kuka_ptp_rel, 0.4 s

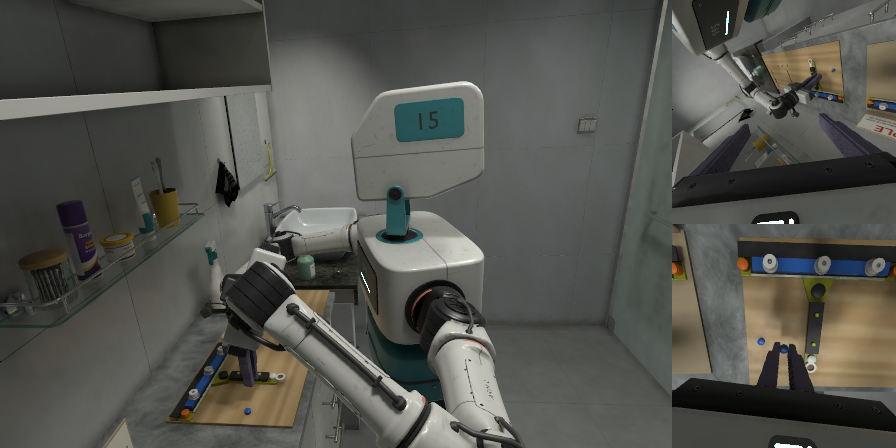R joints 79 25 -81 99 -100 96 95, 442 -73 71, 1 0 -100, -37 -93 0, 15. L joints 106 77 -70 111 145 -71 26, 381 171 423, 16 -86 -48, 39 50 -77, 128. Torso joints 382. Base. Camera 296 804 765, -11 -94 -33, -99 13 -7

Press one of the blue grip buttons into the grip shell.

R: PTP_REL {A1 2.82, A2 4.52, A3 2.94, A4 -1.85, A5 3.23, A6 2.79, A7 -1.89}
R: GRIP(7.8)
